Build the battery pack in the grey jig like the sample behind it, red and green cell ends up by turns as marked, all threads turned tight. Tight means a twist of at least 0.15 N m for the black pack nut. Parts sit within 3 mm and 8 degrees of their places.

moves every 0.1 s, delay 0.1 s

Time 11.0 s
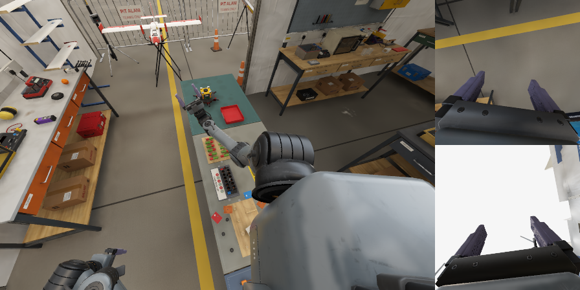C555 R457615424465412531409524466094e523645331 L407677232500600500492500400094e483641188 E415555

R516488513478496534500
R522493513481498534500
R531496513484502534500
R541499512486506534500e451483479
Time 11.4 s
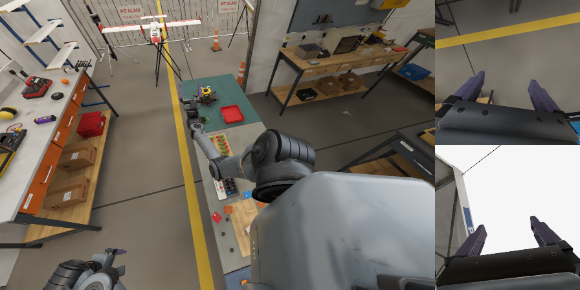C555 R467612430509418556412467465094e500643317 L407677232500600500492500400094e483641188 E415555

R549504510489509534500e456478487
R555508507493511534500e458474495
R556512505496510535500e461470501
R552516501500508535500e466468506
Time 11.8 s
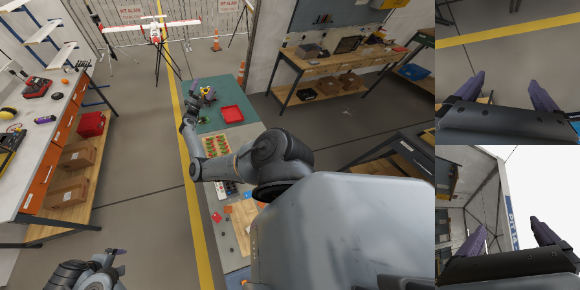C555 R491616433554442561438424483094e482633314 L407677232500600500492500400094e483641188 E415555

R544519498504506535500e471467510
R534521497508505534500e475467512
R524522497511503532500e478469512
R517523496513503531500e482470511
